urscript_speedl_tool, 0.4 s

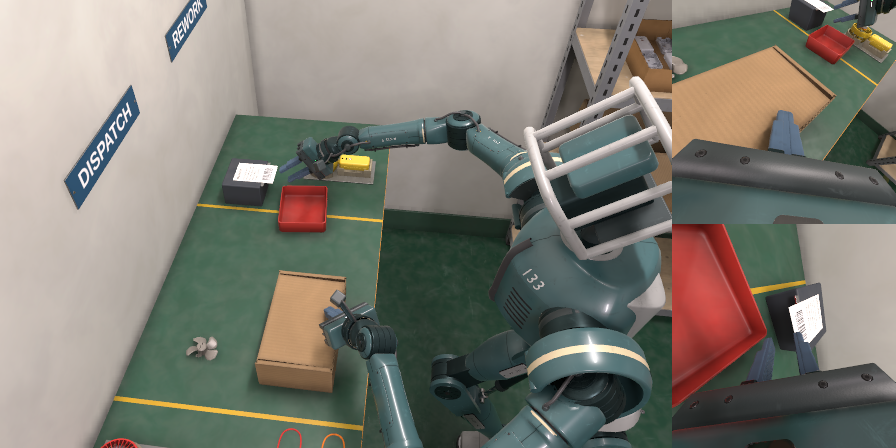R -139 1040 1200, -82 57 1, -57 -82 8, 28. L -15 1020 711, -42 56 71, 86 0 51, 0. Base. Camera 1120, 0 72 69, 100 0 0

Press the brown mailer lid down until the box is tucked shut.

speedl(in_tool([-0.014, -0.002, -0.001, -0.01, 0.00, -0.04]), a=5) # right
rq_move(190) # right
speedl(in_tool([0.000, 0.000, 0.000, 0.00, 0.00, 0.00]), a=5) # left
rq_move(255) # left
set_base([0.000, 0.000, 0.000])
